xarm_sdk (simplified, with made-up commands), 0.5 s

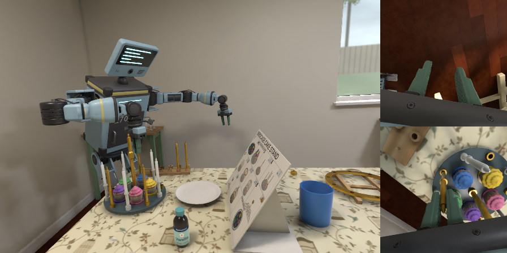R 447 -201 183, 0 0 -100, 100 -5 0, 10. L 448 708 152, 8 9 -99, 100 -1 8, 40. Base. Camera 1247 -778 470, -61 77 -19, 79 61 -6
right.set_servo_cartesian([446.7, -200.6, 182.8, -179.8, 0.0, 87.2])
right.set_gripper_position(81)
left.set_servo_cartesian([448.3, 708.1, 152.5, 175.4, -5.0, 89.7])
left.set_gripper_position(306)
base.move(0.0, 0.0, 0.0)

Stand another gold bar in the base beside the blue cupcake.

right.set_servo_cartesian([445.5, -200.2, 176.4, -179.8, 0.0, 87.2])
right.set_gripper_position(3)
left.set_servo_cartesian([448.3, 708.0, 152.5, 175.4, -5.0, 89.7])
base.move(0.1, -0.1, 0.0)
